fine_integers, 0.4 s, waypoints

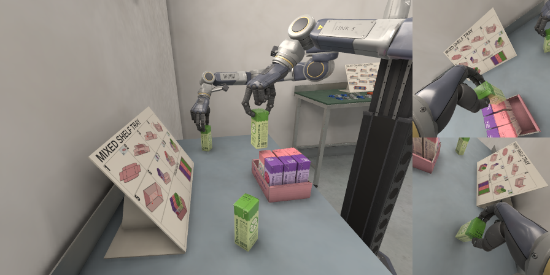R 563 -400 998, 0 0 -100, 70 71 0, 43, tips 15 15 124, 24 74 125, 6 73 125, -10 40 64, -21 39 57. L 510 -55 1136, 1 0 -100, -97 23 -1, 34, tips 15 -21 124, 24 -70 125, 6 -71 125, -11 -43 56, -22 -41 51. Base. Camera 877 426 1293, -34 -87 -37, -92 39 -7
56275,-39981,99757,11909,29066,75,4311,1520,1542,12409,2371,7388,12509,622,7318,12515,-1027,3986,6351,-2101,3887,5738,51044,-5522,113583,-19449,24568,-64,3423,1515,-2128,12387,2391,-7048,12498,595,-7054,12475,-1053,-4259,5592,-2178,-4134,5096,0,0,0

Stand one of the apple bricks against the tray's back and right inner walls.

56210,-39677,102334,11794,29134,82,2791,1620,2742,12309,2271,6688,12509,622,6618,12415,-1018,3990,5883,-2001,3987,5438,47905,-7897,113490,-18370,25500,-49,1955,1558,-3224,12189,2338,-6524,12388,630,-6508,12293,-1029,-4250,5592,-2116,-4082,5166,1,-3,-4
